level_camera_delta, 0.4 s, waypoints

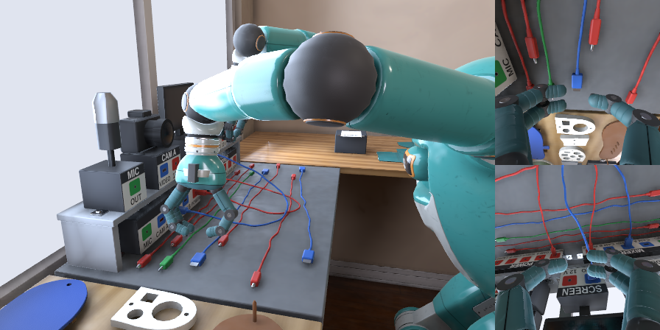R -42 179 871, -20 98 6, -35 -1 -94, 25, tips 0 -22 130, 12 20 131, -12 20 130. L -90 295 587, -6 98 -18, 96 1 -27, 28, tips 0 23 129, 12 -22 130, -12 -22 131. Base. Camera 346, 0 27 96, 100 1 0

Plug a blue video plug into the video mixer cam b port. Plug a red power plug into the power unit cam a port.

R541538592500551498501t500500500i500501500m500500500 L500501500500500500500t500501500i500500500m500500500 B500500500
